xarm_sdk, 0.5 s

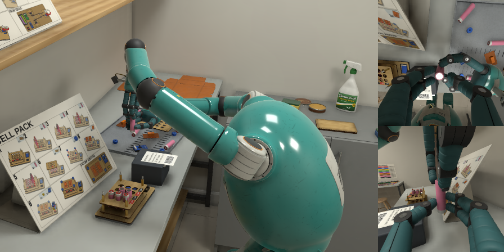R 508 -69 141, 30 95 1, 95 -30 1, 13, tips 0 -15 145, 12 15 146, -12 15 146. L 511 -66 191, 0 8 -100, -8 -99 -8, 23, tips 0 21 146, 12 -20 147, -12 -19 147. Base. Camera 28 1426 858, 17 -90 -41, -98 -21 6
right.set_servo_cartesian([507.7, -68.6, 141.1, 33.3, -89.4, -140.8])
right.set_gripper_position(89)
right.move_thumb(0.0, -15.0, 145.0)
right.move_index(11.5, 15.5, 146.1)
right.move_middle(-11.5, 15.2, 146.4)
left.set_servo_cartesian([510.8, -66.5, 191.0, -175.5, 0.1, -4.9])
left.set_gripper_position(157)
left.move_thumb(0.0, 20.8, 145.5)
left.move_index(11.5, -20.3, 146.7)
left.move_middle(-11.5, -18.8, 147.0)
base.move(0.0, 0.0, 0.0)

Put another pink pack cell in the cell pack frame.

right.set_servo_cartesian([507.6, -68.6, 141.3, 33.7, -89.4, -141.2])
right.set_gripper_position(2)
right.move_thumb(0.0, -4.8, 141.2)
right.move_index(11.5, 7.5, 143.5)
right.move_middle(-11.5, 6.9, 143.6)
left.set_servo_cartesian([510.8, -66.4, 183.8, -175.5, 0.1, -4.8])
left.set_gripper_position(56)
left.move_thumb(0.0, 12.7, 145.5)
left.move_index(11.5, -11.1, 146.7)
left.move_middle(-11.5, -13.9, 146.8)
base.move(0.1, 0.2, 0.0)
